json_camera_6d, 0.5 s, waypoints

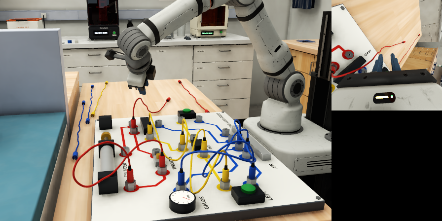R -72 -76 1088, 6 46 89, 22 -87 44, 22. Base. Camera 402, 0 -95 -31
{"arm": {"position": [-0.072, -0.076, 1.088], "rotation": [-0.973, -0.172, 0.153, 0.223, -0.872, 0.436], "gripper": 0.022}, "base": [0.000, 0.000, 0.000]}

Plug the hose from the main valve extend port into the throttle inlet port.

{"arm": {"position": [-0.048, -0.085, 1.171], "rotation": [-0.933, 0.354, -0.070, -0.350, -0.841, 0.412], "gripper": 0.022}, "base": [0.000, 0.000, 0.000]}
